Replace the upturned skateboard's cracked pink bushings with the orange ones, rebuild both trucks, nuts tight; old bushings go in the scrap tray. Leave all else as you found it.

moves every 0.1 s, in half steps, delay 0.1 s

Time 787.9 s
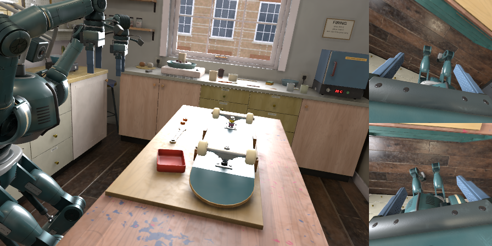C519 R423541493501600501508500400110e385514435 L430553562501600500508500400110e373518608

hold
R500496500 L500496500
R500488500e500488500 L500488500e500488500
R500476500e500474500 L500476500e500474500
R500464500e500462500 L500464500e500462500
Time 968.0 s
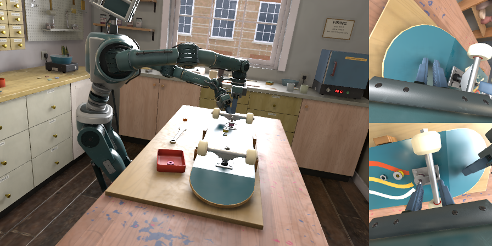C519 R565587567499600500519500598033e503524526 L572605593548572449498443418012e479557655

hold
hold
R502510500
R502520498
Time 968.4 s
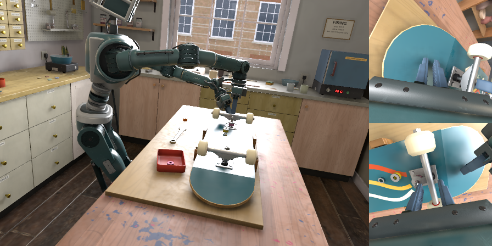C519 R565588568500600500521500598033e504524527 L572605593548572449498443418012e479557655

R500530498
R500534498
R500530500
R502520500
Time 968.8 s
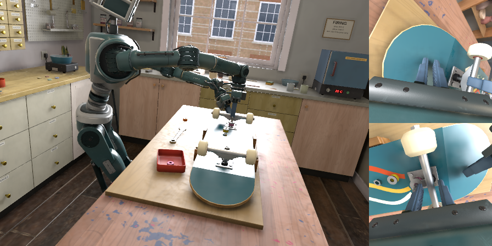C519 R565593568500600500521500598033e504527527 L572605593548572449498443418012e479557655

R500510500
R500504500
hold
R502500500500500500467
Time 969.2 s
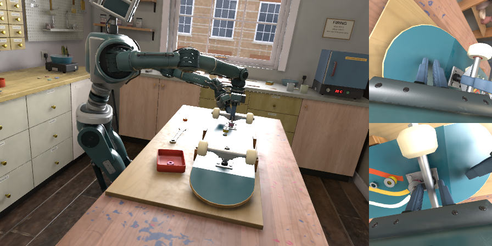C519 R565596568500600500521500598033e504528527 L572605593548572449498443418012e479557655

hold
hold
hold
hold
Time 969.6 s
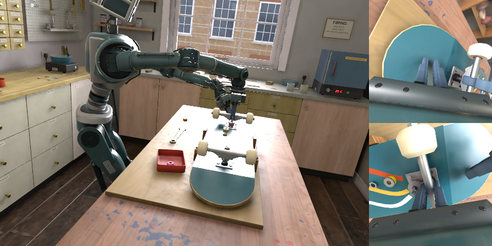C519 R565596568500600500521500598015e504528527 L572605593548572449498443418012e479557655

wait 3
R500492500
R500482498
R500472500
R500470500
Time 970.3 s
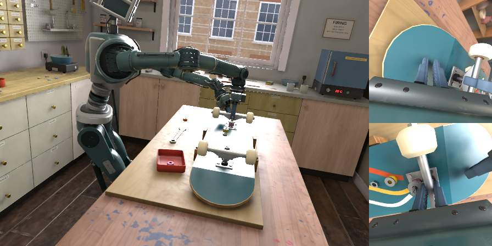C519 R565595568500600500521500598015e504527527 L572605593548572449498443418012e479557655

R500480500
hold
hold
hold
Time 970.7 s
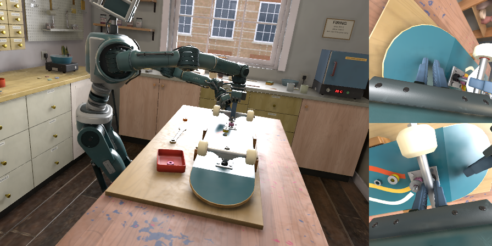C519 R565592568500600500521500598015e504526526 L572605593548572449498443418012e479557655

R502478502
R502464502
R500450502
R500442498
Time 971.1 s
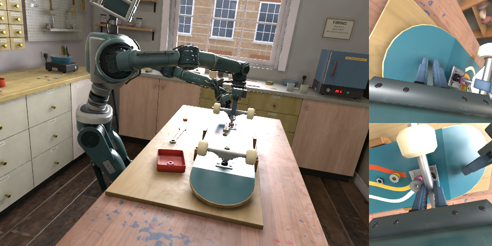C519 R565589568500600500521500598015e504525526 L572605593548572449498443418012e479557655

R496434483
R489448460500500500500
R480484433508500503500
R474508414513500506500
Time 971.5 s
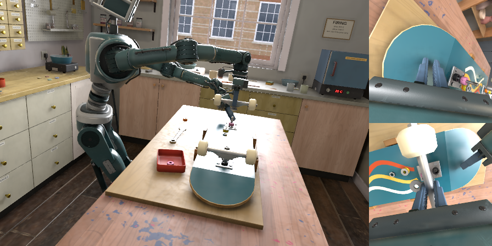C519 R563577563500600501521499598015e501520523 L572605593548572449498443418012e479557655

R471514404515500506500
R471508404515500506500
R471506404515498506500
R469508404515498506500e457512438
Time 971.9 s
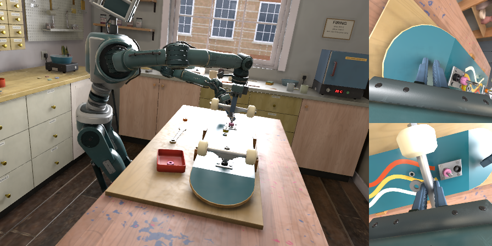C519 R558580543496599512521489597015e494523505 L572605593548572449498443418012e479557655

R469510404515500506500
R473512408515500506500
R477532421515500506500
R481552439513500506500
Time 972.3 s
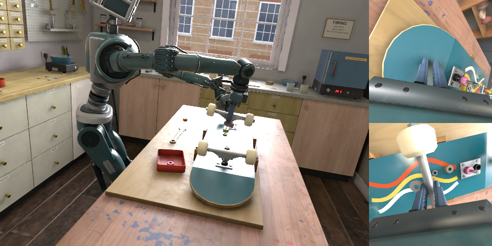C519 R552583523492597524521478595015e484527493 L572605593548572449498443418012e479557655

R490564467512500503500
R497564490510500503500
R500550500
R500530502
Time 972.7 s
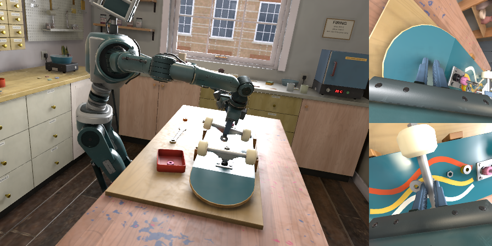C519 R549596516489594532522471593015e482533490 L572605593548572449498443418012e479557655

R500512502
hold
hold
R500506500502500500518
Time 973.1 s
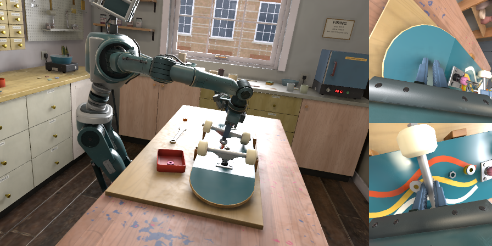C519 R549598516489594531522472594015e483534490 L572605593548571449498443418012e479557655

hold
hold
hold
hold
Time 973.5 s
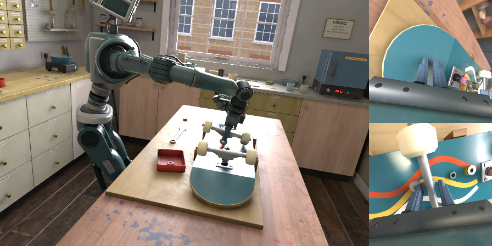C519 R549599517489594532522471593033e482534490 L572605593548572449498443418012e479557655

hold
R502492496
R503478492
R506458487498496500500
R508442483498490500500
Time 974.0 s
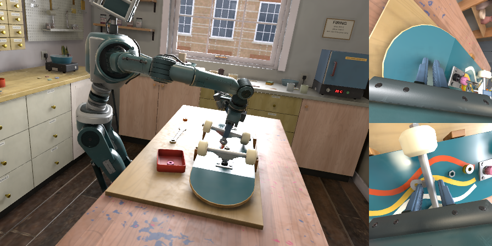C519 R550596515489594532521471593033e482534490 L572605593548572449498443418012e479557655

R511444495496482500500
R514462520492472497500
R518482551489462495500
R520496573487452492500e535478542
